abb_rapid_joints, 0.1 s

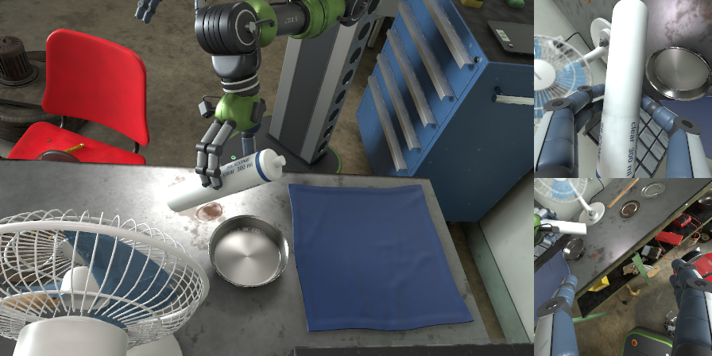R joints -11 -2 118 58 -72 79, 556 -8 240, 65 37 -66, 24 -93 -29, 126, tips 0 -75 146, 12 74 147, -12 74 147. L joints 1 30 75 -29 -100 -1, 744 343 191, 68 42 -60, -73 24 -65, 40, tips 0 28 145, 12 -30 146, -12 -28 146. Torso joints 765. Camera 1056 613 726, -54 -33 -78, -66 74 14
T_ROB_R: MoveAbsJ [-10.5,-1.9,118.1,57.7,-71.8,79.4], vmax, fine, tool0;
T_ROB_R: g_MoveTo 126.1;
T_ROB_R: Set_thumb [0.0,-74.8,145.6];
T_ROB_R: Set_index [11.5,73.6,146.7];
T_ROB_R: Set_middle [-11.5,73.6,146.7];
T_ROB_L: MoveAbsJ [1.1,29.9,75.0,-28.8,-99.5,-0.7], vmax, fine, tool0;
T_ROB_L: g_MoveTo 40.2;
T_ROB_L: Set_thumb [0.0,28.4,144.6];
T_ROB_L: Set_index [11.5,-29.6,146.2];
T_ROB_L: Set_middle [-11.5,-28.2,146.1];
Set_torso [765.4];

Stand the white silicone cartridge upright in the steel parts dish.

T_ROB_L: MoveAbsJ [1.0,26.7,76.0,-44.1,-92.3,-14.8], vmax, fine, tool0;
T_ROB_L: g_MoveTo 25.3;
T_ROB_L: Set_thumb [0.0,2.8,134.9];
T_ROB_L: Set_index [11.5,-6.9,139.3];
T_ROB_L: Set_middle [-11.5,-6.7,139.4];
